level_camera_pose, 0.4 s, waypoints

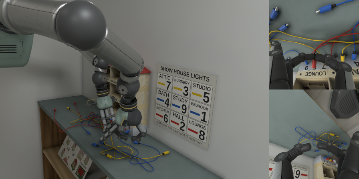R -4 411 832, 4 97 25, -98 0 18, 12, tips 0 -16 129, 23 100 132, 0 14 131, -23 103 129. L -115 482 1162, 20 98 -4, -23 9 97, 0, tips 0 12 128, 23 -91 138, 0 -6 130, -23 -91 138. Base. Camera 542, 1 25 97, 100 -4 0
R499603458504597525402500518012t500500500i500500500m500500500r500500500 L471620540520598496477509597000t500500500i500500500m500500500r500500500 B500500500

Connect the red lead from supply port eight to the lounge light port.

R499603458504597525402500518013i500504497r500499501 L486621528518598498448511584000t500498499i500496497m500504498r500501500
